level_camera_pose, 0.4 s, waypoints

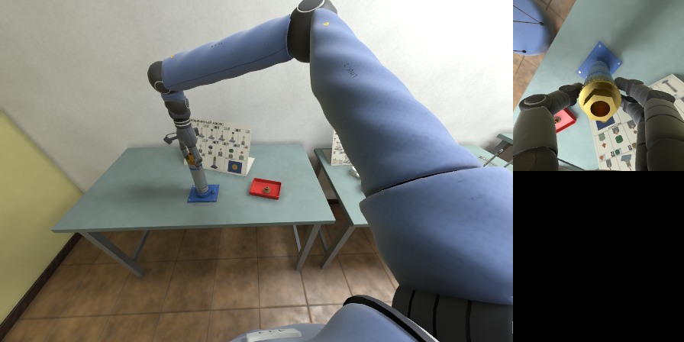R -282 483 613, 0 100 0, -62 0 78, 48, tips 0 -36 176, 15 35 178, -15 36 178. Base. Head -16 41. Camera 704, 0 66 75, 100 0 0
R429621403500600500438500578048t500500500i500500500m500500500 B500500500 E500500

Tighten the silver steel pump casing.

R429621403501600500437501578049t500499500i500502500m500501500 E501500
